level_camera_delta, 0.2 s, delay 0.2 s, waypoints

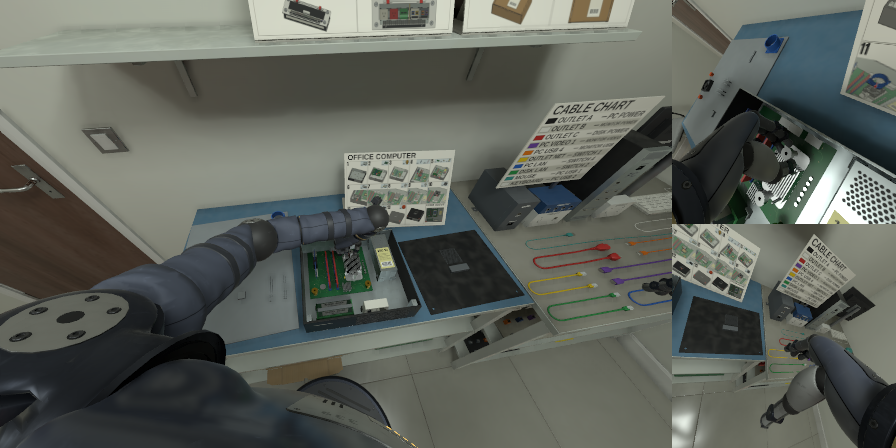R 513 353 107, 0 100 0, 37 0 93, 96, tips 15 -12 123, 21 106 124, 4 106 125, -13 107 122, -28 104 102. L 49 663 441, 18 98 -6, 93 -19 -32, 17, tips 15 -30 125, 24 -62 126, 6 -61 126, -10 -40 66, -21 -39 59. Base. Camera 727, 0 76 65, 100 0 0

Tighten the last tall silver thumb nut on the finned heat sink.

R499500500 L500500502505593505483t502478493i499508497m500509496r500500498l500500497 B500500500
